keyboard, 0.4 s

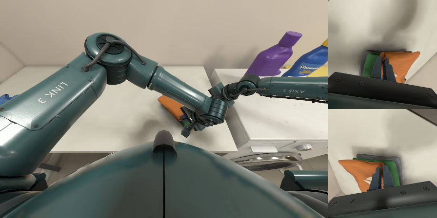R 220 433 378, -39 86 34, 54 51 -67, 7. L 93 435 285, -26 85 45, -55 -52 66, 7. Base. Head 0 52. Camera 1304, 0 79 62, 100 0 0

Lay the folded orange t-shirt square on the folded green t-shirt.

R> d2 f2 s3 x1 L> d2 f2 s3 i1 j1 x1
